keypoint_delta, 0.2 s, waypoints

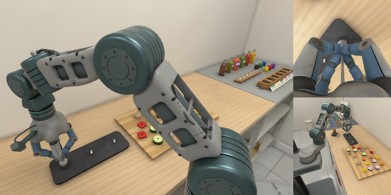R -286 436 370, -1 100 0, -53 -1 85, 8, tips 0 -16 155, 11 0 153, 0 11 153, -13 0 154. Base. Camera 516, 0 52 86, 100 1 0

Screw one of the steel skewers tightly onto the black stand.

R499500501505500511500501484t500500500i499500500m500494497r500500500 B500500500
